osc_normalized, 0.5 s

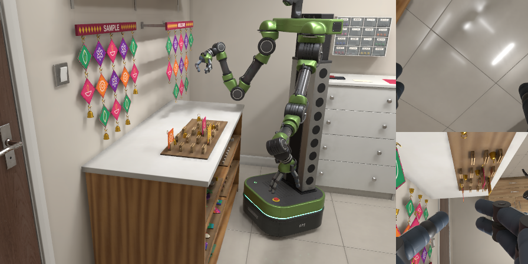R 518 -297 1074, 46 65 -60, -82 57 -2, 30, tips 0 -24 145, 12 23 146, -12 23 147. L 442 593 633, 0 0 -100, -100 0 0, 126, tips 0 75 145, 12 -74 147, -12 -74 147. Base. Camera 1390 1824 1423, -35 -88 -32, -93 37 1

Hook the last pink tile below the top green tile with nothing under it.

[0.247, 0.656, -0.226, -0.128, 0.101, -0.005, 0.53, 0.000, 0.000, 0.000, 0.000, 0.000, 0.000, 0.000, 0.000, 0.000, 0.000, 0.002, -0.002, 0.000, 0.000, 0.000, -1.00, 0.000, 0.000, 0.000, 0.000, 0.000, 0.000, 0.000, 0.000, 0.000, 0.000, 0.000, 0.000]
